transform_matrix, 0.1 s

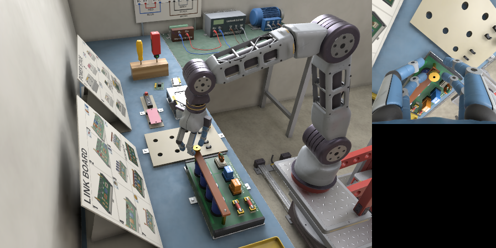R 824 -45 102, 5 -5 -100, -76 -65 0, 36, tips 18 -26 147, 18 26 147, -18 24 146, -18 -24 147. Base. Camera 1037 591 715, -23 -75 -62, -96 29 0
matrix: 0.646 -0.762 0.045 0.824 -0.760 -0.648 -0.049 -0.045 0.067 -0.003 -0.998 0.102; gripper: 0.036; thumb: 0.018 -0.026 0.147; index: 0.018 0.026 0.147; middle: -0.018 0.024 0.146; ring: -0.018 -0.024 0.147
base: 0.000 0.000 0.000

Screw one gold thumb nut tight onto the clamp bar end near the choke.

matrix: 0.938 -0.339 0.072 0.829 -0.338 -0.941 -0.019 -0.038 0.074 -0.006 -0.997 0.103; gripper: 0.034; thumb: 0.018 -0.025 0.147; index: 0.018 0.025 0.147; middle: -0.018 0.024 0.147
